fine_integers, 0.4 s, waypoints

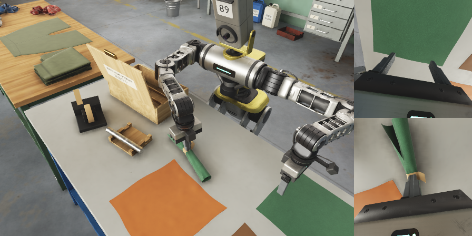R 475 98 40, -10 4 -99, -94 32 10, 0. L 389 463 65, 0 0 -100, 99 -11 0, 90. Base. Camera 1009 524 780, -56 -51 -66, -67 74 0
47529,9799,3982,17957,-25072,-1383,0,38926,46338,6451,-23449,-20898,-20,8962,0,0,0

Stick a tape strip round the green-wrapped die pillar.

48646,9394,3421,17286,-24173,-3253,33,38964,46355,6408,-23429,-20881,30,8962,3,-6,1
